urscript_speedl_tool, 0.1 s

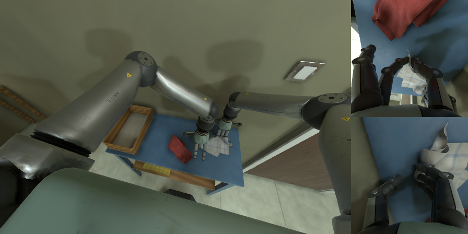R 300 694 417, 0 100 1, -15 0 -99, 31, tips 0 -25 145, 23 23 147, 0 23 147, -23 23 147. L 135 652 307, 0 100 0, 6 0 100, 0, tips 0 8 144, 23 -78 145, 0 -5 148, -23 -87 141. Base. Camera 729, 0 79 62, 100 0 0

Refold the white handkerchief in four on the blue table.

speedl(in_tool([0.022, 0.048, -0.125, -0.01, 0.00, 0.04]), a=5) # right
rq_move(194) # right
set_thumb([0.000, 0.000, 0.000]) # right
set_index([0.000, 0.000, 0.000]) # right
set_middle([0.000, 0.000, 0.000]) # right
set_ring([0.000, 0.000, 0.000]) # right
speedl(in_tool([0.000, 0.000, 0.000, 0.00, 0.00, 0.00]), a=5) # left
rq_move(255) # left
set_thumb([0.000, 0.000, 0.000]) # left
set_index([0.000, 0.000, 0.000]) # left
set_middle([0.000, 0.000, 0.000]) # left
set_ring([0.000, 0.000, 0.000]) # left
set_base([0.000, 0.000, 0.00])
